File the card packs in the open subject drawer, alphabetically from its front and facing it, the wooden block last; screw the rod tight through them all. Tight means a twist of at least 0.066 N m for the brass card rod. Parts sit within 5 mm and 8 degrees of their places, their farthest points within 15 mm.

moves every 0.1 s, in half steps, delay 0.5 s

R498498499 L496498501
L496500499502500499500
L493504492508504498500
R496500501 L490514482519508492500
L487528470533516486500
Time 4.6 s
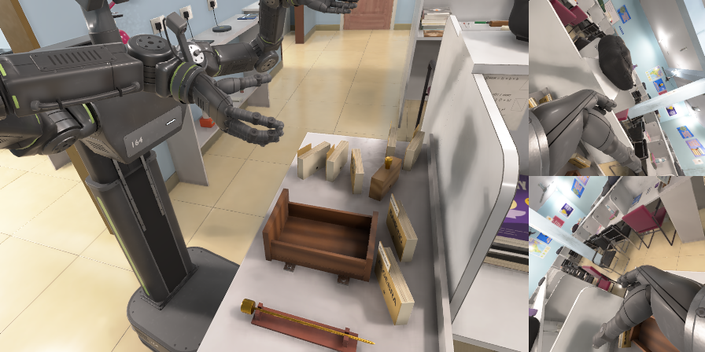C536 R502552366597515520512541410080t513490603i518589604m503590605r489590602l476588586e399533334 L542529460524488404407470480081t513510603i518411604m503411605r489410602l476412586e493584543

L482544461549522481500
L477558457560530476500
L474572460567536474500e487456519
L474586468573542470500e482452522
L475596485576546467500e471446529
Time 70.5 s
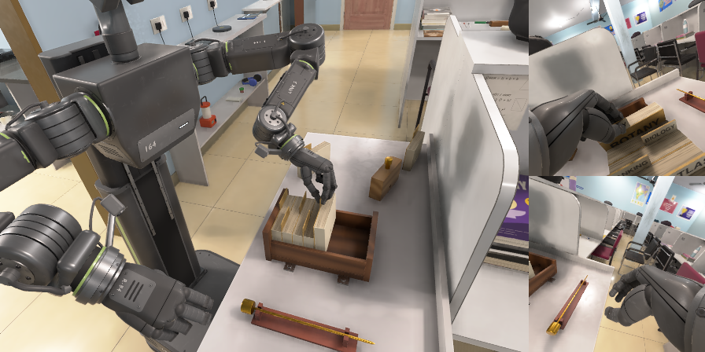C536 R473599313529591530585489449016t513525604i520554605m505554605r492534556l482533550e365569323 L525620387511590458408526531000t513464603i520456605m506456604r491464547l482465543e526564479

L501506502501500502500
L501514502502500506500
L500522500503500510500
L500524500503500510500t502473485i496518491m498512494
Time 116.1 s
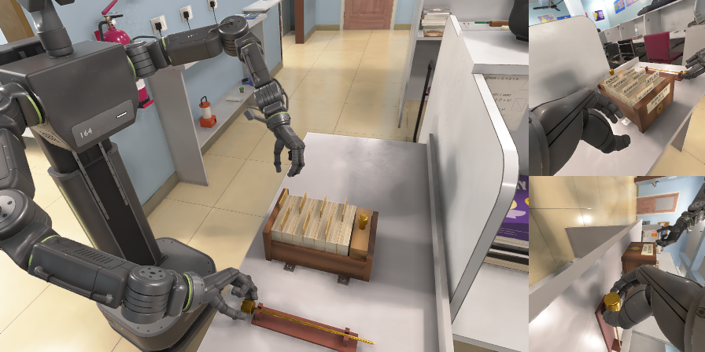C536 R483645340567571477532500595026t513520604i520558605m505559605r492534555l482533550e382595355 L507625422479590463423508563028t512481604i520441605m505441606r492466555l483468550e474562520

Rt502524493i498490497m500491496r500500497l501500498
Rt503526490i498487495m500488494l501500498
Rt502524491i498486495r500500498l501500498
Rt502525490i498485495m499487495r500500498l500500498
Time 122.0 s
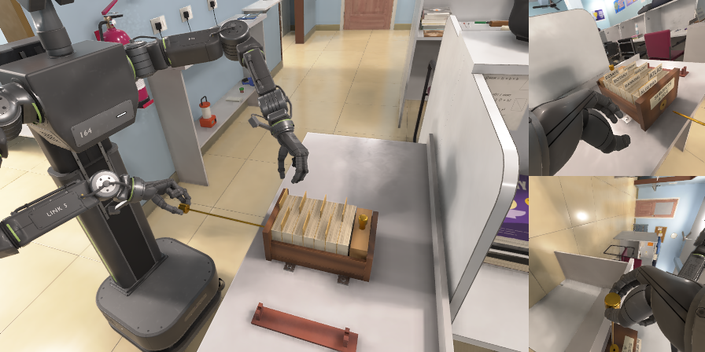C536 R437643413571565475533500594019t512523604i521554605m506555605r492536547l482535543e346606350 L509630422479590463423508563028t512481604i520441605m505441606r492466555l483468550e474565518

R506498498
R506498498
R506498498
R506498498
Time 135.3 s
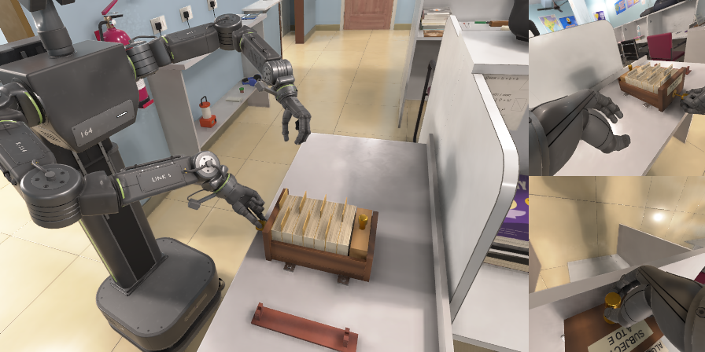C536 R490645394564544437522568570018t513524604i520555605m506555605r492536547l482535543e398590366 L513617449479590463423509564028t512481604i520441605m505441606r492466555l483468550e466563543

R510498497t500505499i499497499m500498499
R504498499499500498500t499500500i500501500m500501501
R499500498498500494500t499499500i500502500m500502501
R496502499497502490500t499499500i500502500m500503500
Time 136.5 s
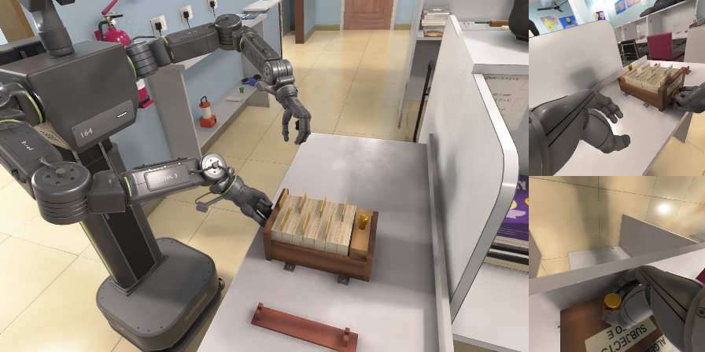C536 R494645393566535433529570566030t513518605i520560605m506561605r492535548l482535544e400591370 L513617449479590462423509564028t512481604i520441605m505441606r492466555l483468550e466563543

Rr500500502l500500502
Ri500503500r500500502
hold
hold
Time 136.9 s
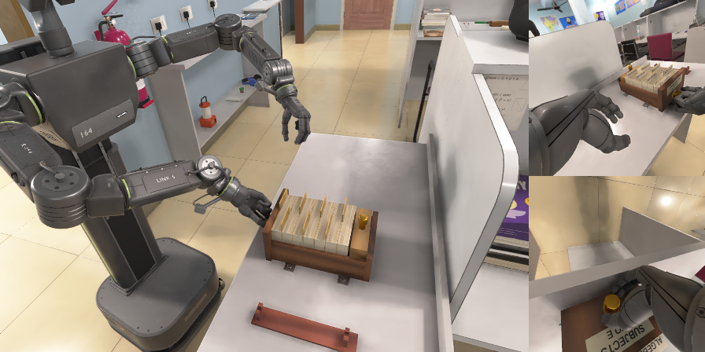C536 R494645393566531432534569564034t512516605i520561605m506563605r492534552l482533548e399593369 L513617449479590462423509564028t512481604i520441605m505441606r492466555l483468550e466563543

L498498499
Ri500504501
hold
Ri501503500
Ri501503500
hold
Ri501503500
Rt500505500i501496500m500495500
R498502499i500495500
R497502497t500505500i500495500m500494500
Rt500502500i500495500m500496500
R497498497511500495500t500504499i500499499m500499499
R497498497532500488500t501509498i500497499m500497498r500500498l500500498
R496496495559500481500t502515496i499496498m499495497l501500498
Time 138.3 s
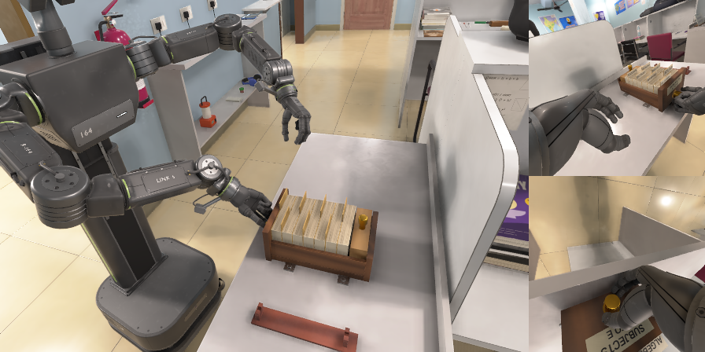C536 R494645393566531432534569564032t513517605i520562605m506562605r492534555l482533550e399593369 L513617449479590462423509564028t512481604i520441605m505441606r492466555l483468550e466563543

R496496495583500471500r500500498
R496494493604500463500t502515496i499496499m500494498r500500498l501500498
R495496491619500459500t501514496m500494499r500500498
R495498489629500456500r500500498l500500498
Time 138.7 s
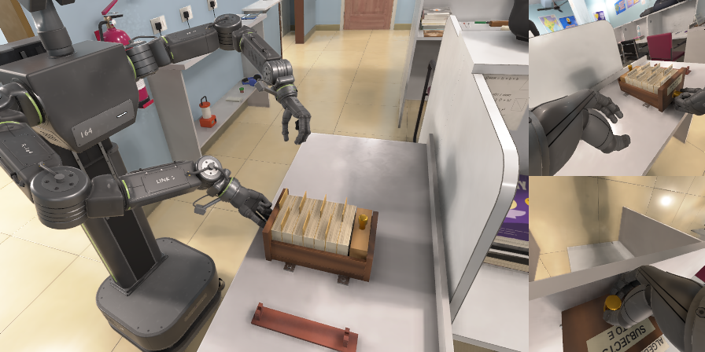C536 R494645393567532432534568565023t512520605i520556605m506556605r492534555l482533550e399594369 L513617449479590462423509564028t512481604i520441605m505441606r492466555l483468550e466563543

R494498487632500453500r500500498l500500498
R494500487630502453500
R496502487622502456500r500500498l500500498
R497504488608502462500t501507499i500498500m500496499r500500499l500500499
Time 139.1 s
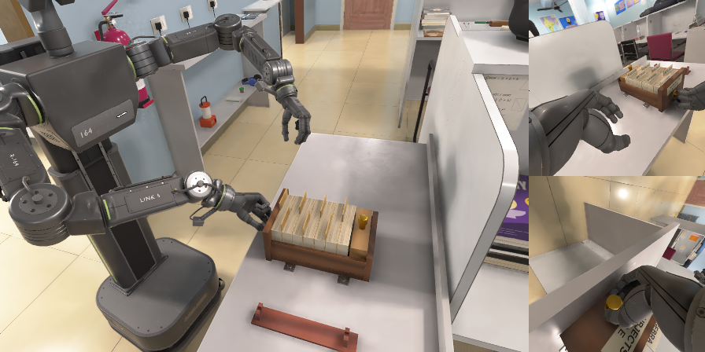C536 R494645393572547449542529586019t512522604i519554604m505555604r492534552l483533548e389600362 L513617449479590463423509564028t512481604i520441605m505441606r492466555l483468550e466563543

R495506491590500467500t499500500i500499500m500499500r500500501l500500501 L498498499
R496504493553500480500t499499500i500500499m500501500
R497500497503500497500t499498500i500501500
R500496500456502515500t500497500i499501500m500501500
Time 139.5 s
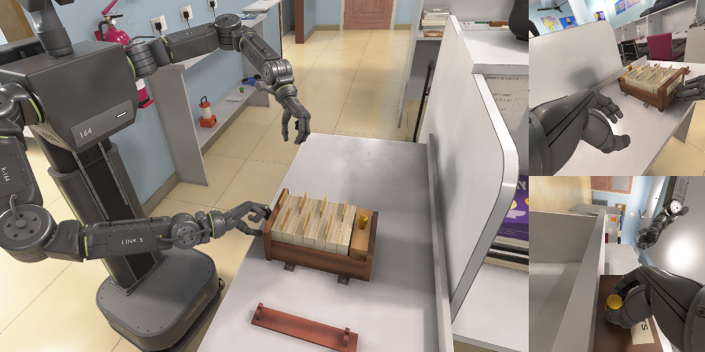C536 R493645393586550488539451578019t511523604i519554604m505556605r492534550l482533546e379609361 L513617449479590463423509564028t512481604i520441605m505441606r492466555l483468550e466563543

R499494502421502528500t500496500i499502500m500502500
R500494506396500535500t501494500i500506500m500506500r500500502l500500501
R500494508381500541500i501508500m500506499l500500502
R499496511371498544500i501505501m500504500l500500502
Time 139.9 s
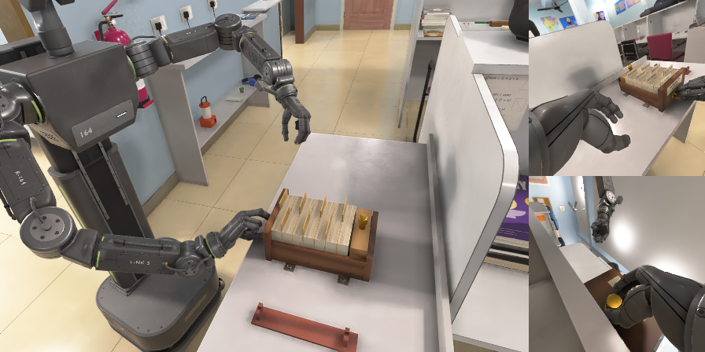C536 R493645392594531511525411539022t511522604i520555605m505558605r492534550l482533546e381617370 L513617449479590462423509564028t512481604i520441605m505441606r492466555l483468550e466563543

R497496511369500545500m500501500r500500502
R497498509371500544500t501505500i500494500m500494500r500500503l500500502
R497500505379502542500i500495500m500490500
R499500502392502538500i500495500m500495500
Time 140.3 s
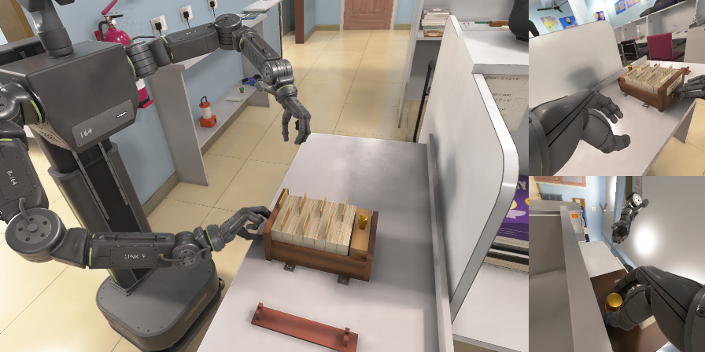C536 R494645392589545496535435568029t511518604i519559605m505561605r492534551l482533546e379612363 L513617449479590463423509564028t512481604i520441605m505441606r492466555l483468550e466563543

R499500502409502531500t500503500i500495500m500495500
Rt500501500i500499500m500500499
R496498501497500503500t500507499i500497499m500497499r500500499l501500499
R495498497546500486500t500512497i499495498m500495498r500500497l501500498
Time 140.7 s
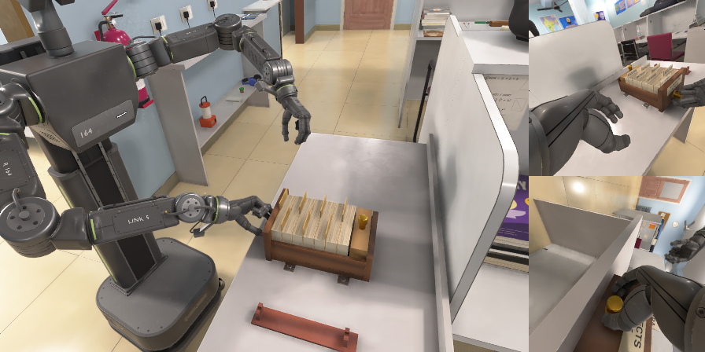C536 R494645393576550459542510590034t512516604i520563605m505563605r492534554l482533549e385603361 L513617449479590463423509564028t512481604i520441605m505441606r492466555l483468550e466563543

R494496493582500474500t500514496i499494498m500494498
R493496492604500465500t501514496i499495499m500493498r500500498l500500498
R495496491622500460500r500500498l500500498
R495498489629500456500t503513497r500500498
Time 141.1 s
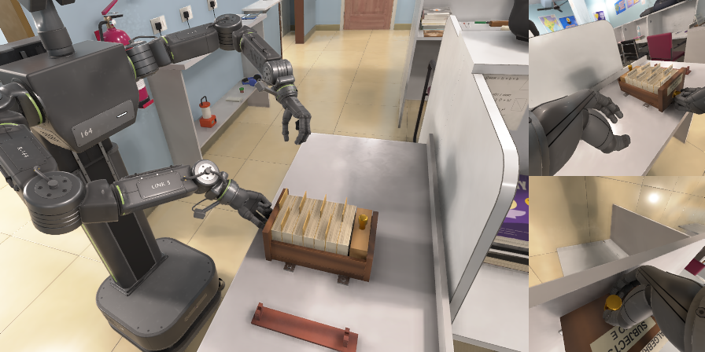C536 R494645393568533434536563569024t513520604i520557605m505556605r492534555l482533550e397594367 L513617449479590462423509564028t512481604i520441605m505441606r492466555l483468550e466563543

R494500487634502454500r500500498l500501498
R494502485630502453500i500497499r500500498
R494504485624502455500
R494506487610502461500t501507499i500498500m500496499
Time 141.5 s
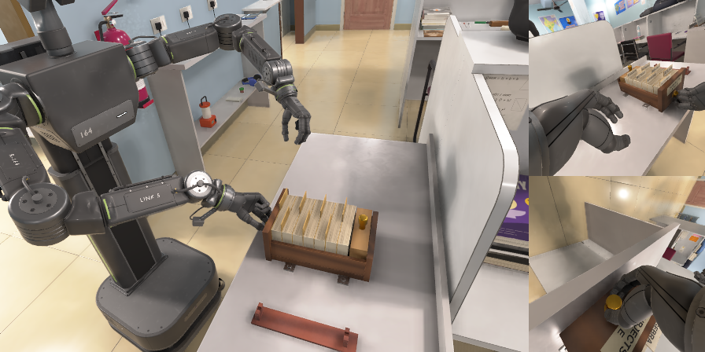C536 R494645393573547449541529586019t512522604i519554604m505556604r492534552l482533547e389599362 L513617449479590463423509564028t512481604i520441605m505441606r492466555l483468550e466563543

R495506491591500469500t499499500i499499500m500499500r500500501l500499501
Rt499498500i499500500m500500499
R497502497505502496500t500497500i499500500m500500499
R498498499458502512500t500497500i500501500m500501500
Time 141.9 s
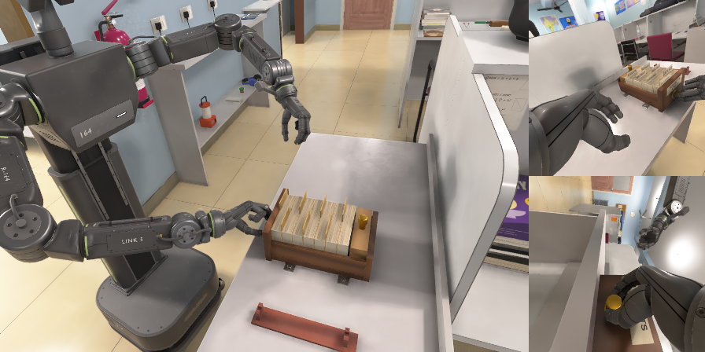C536 R494645393586550488539451578019t512523604i519554604m506556605r492534550l482534545e379609361 L513617449479590462423509564028t512481604i520441605m505441606r492466555l483468550e466563543

R499496502422502527500t500497500i500502499m500502500
R499494504398500536500t500495500i500507499m500506500r500500502l500500501
R498496509381500541500i500508500m499507500r500500503l500500502
R499496511371498544500m499504501l500500503
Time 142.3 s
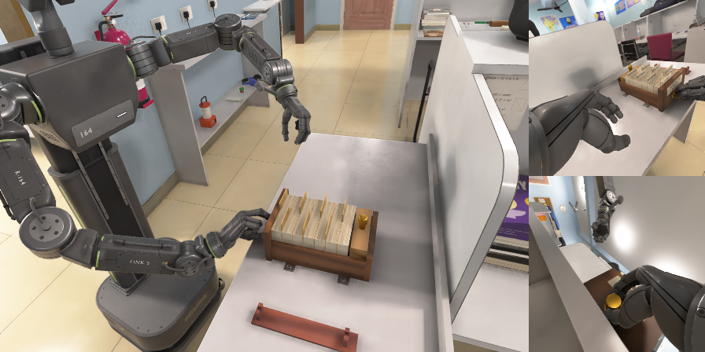C536 R493645392594532511525412540022t512522604i519555605m506557605r492534550l482533546e381617369 L513617449479590462423509564028t512481604i520441605m505441606r492466555l483468550e466563543

R497498511367498545500i501502501r499500503l500500503e544446495
R498498507371500544500t501506500i501495500m500494500e566440512
R497500505379502542500t501505500i500490500m500490500r500500502
R497500505392502538500t500505500i500495500m500495500
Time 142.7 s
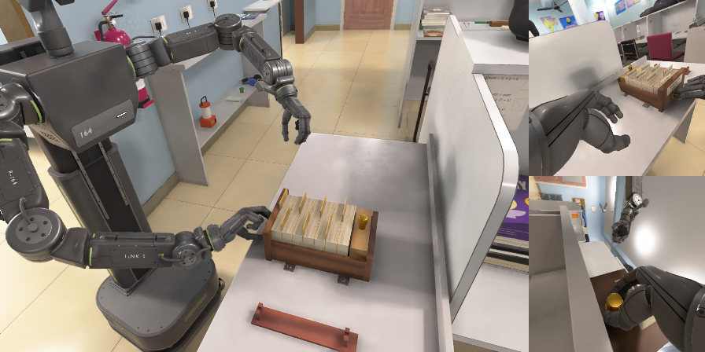C536 R494645392589545496535435567029t512518604i519559604m506561605r492534551l482533546e379613364 L513617449479590463423509564028t512481604i520441605m505441606r492466555l483468550e466563543

R497500505410502533500t500503500i500496500m500495500
R497498503447502520500t500502500i500501500m500499500
R496498499499502502500t500506499i500498500m500497499r500500498l501500499
R494498495545502484500t500512497i499496499m500495498l501500498
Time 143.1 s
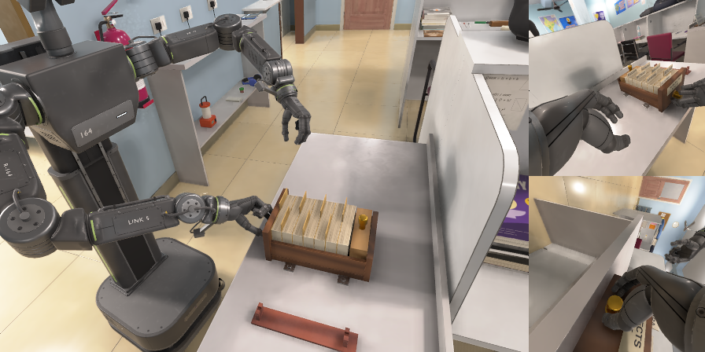C536 R494645393576550459542510590034t512516604i520563605m505563605r491534555l482533549e385604361 L513617449479590463423509564028t512481604i520441605m505441606r492466555l483468550e466563543

R494496493581500472500t500513496i499495498m500495497r500500497
R496496493604500465500t501514496i499494498m500492497l500500498
R495498491622500460500r500500498l500500498
R495498489629500456500t502514497r500500498
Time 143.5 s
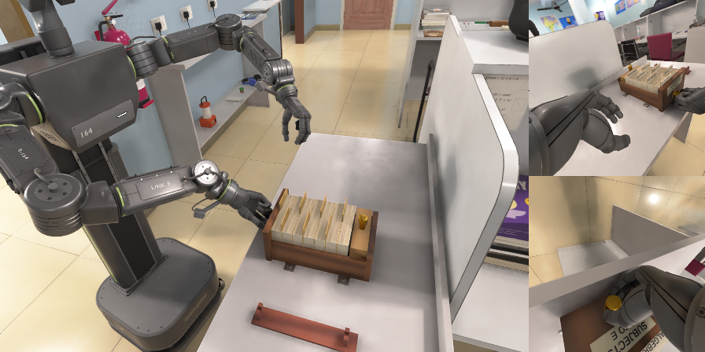C536 R494645393568535436536561571024t513520604i520557605m505556605r492534556l482533550e397596368 L513617449479590463423509564028t512481604i520441605m505441606r492466555l483468550e466563543

R494498487632500453500i500496500r500500498l501501498
R494500485630502453500t503514496r500500498
R494504485625502457500
R494506487610502461500t501507498i500498499m500496499
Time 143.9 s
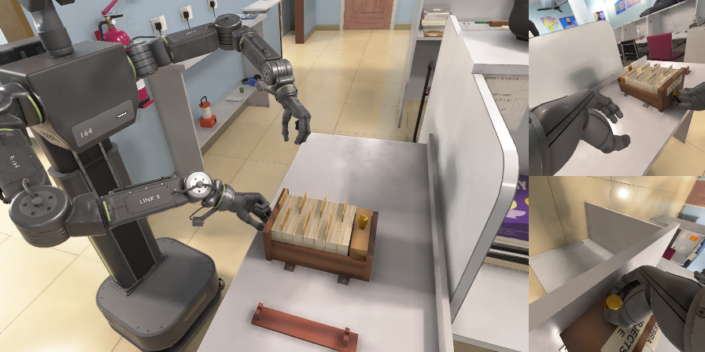C536 R494645393573547449542529586019t512522604i519554604m505556605r492534553l482533548e388601363 L513617449479590463423509564028t512481604i520441605m505441606r492466555l483468550e466563543

R495506491590500467500t499499500i499499499m500499500r500500501l500499501
R496506493566500476500t499498500i499500499m500500499
Rt499498500i499501499m500501499
R496502495517502495500t500497500i500501500m500501500
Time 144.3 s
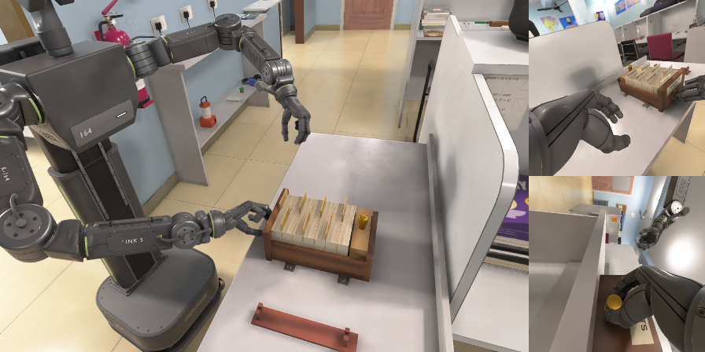C536 R494645393586550488539452578019t512523604i520553605m505556605r492533550l483534545e379609361 L513617449479590462423509564028t512481604i520441605m505441606r492466555l483468550e466563543

Rt500497500i500502500m500502500
Rt500493500i500506500m500505500r500500502l500500501
Rt500492500i500507500r500500503
Rt500491501i500505501l500500501
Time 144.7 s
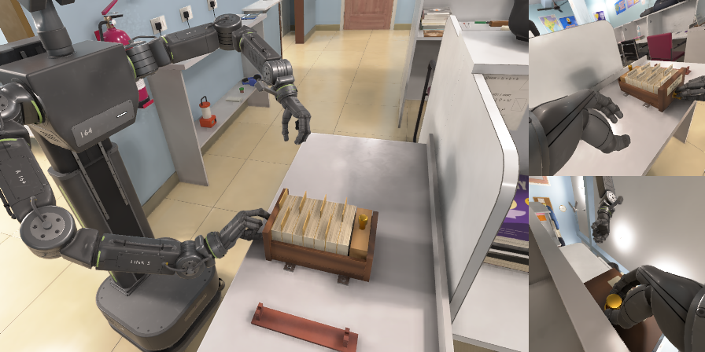C536 R494645392594531512524411539022t512522604i520555605m505557605r492533551l483533546e382617370 L513617449479590462423509564028t512481604i520441605m505441606r492466555l483468550e466563543

R496502499494500502500t500489501l500500501
R498502499473500508500t501489501r499500501l500500501
R498500499449500517500t501488501r499500501l500500501
R498498499422500527500r500500501l500500501
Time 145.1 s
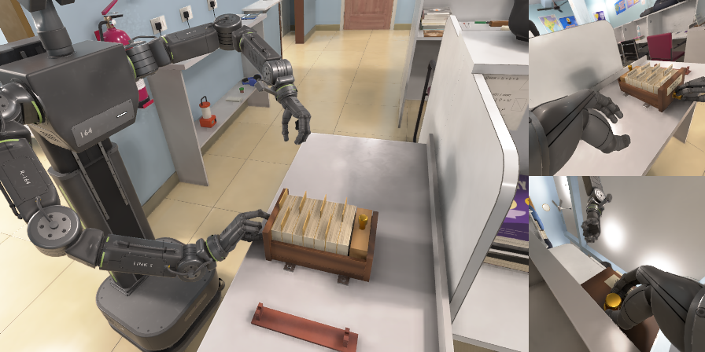C536 R493645392595528513522408532026t512521604i520559605m505561605r492533551l482533546e383618371 L513617449479590462423509564028t512481604i520441605m505441606r492466555l483468550e466563543

R496498501402500535500t500490500l500500501
R497496505385500540500t501491500l500500501
R498496509375498543500l500500501
R499496511369498545500t500502500l500500501
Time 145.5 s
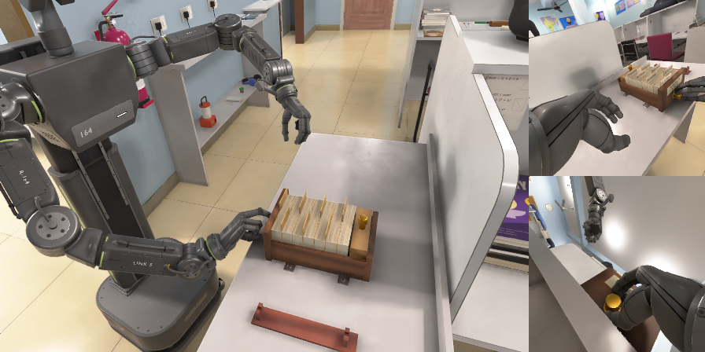C536 R494645392595530512524410536032t512519604i520564606m505564605r492533554l482533548e382617370 L513617449479590462423509564028t512481604i520441605m505441606r492466555l483468550e466563543

R499498511369500545500t500506500i500496500m500497501e560450512
R498498507377500543500t499511500i500494500m500496501e574448526
R497498505389500539500t500512500i500494500m500495500
R497500503405502532500t500511500i500494500m500494500
